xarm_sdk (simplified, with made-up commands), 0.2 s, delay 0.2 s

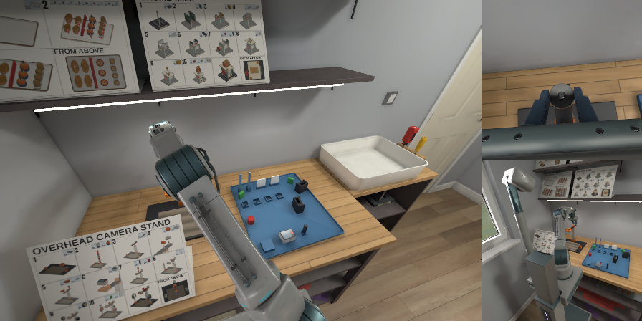R 787 214 265, 51 -1 -86, -3 -100 0, 36. Base. Camera 7 124 775, 77 -24 -59, -30 -96 0
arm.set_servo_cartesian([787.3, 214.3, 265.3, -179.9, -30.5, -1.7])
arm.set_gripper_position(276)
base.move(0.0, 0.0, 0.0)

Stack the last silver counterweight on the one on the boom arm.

arm.set_servo_cartesian([787.5, 214.5, 265.1, -179.9, -30.5, -1.7])
arm.set_gripper_position(369)
base.move(-0.1, 0.0, 0.0)
